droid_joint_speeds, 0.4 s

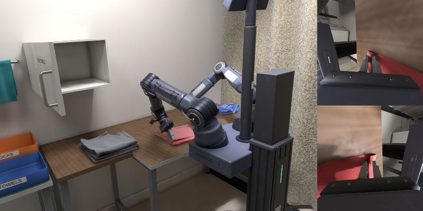R joints 8 68 18 81 -26 82 -58, 385 -128 35, -69 3 -72, -72 3 69, 14. L joints 5 69 16 78 -26 84 -63, 397 126 36, -69 2 -73, 73 -3 -69, 11. Torso joints 537. Base. Camera -707 957 665, 80 -53 -28, -57 -82 -6

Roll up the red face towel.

[-0.09, -0.44, 0.01, 0.54, -0.20, -0.61, 0.23, 0.75, -0.07, -0.44, 0.02, 0.56, -0.19, -0.63, 0.21, 0.74, -0.001, 0.000, 0.000, 0.000]
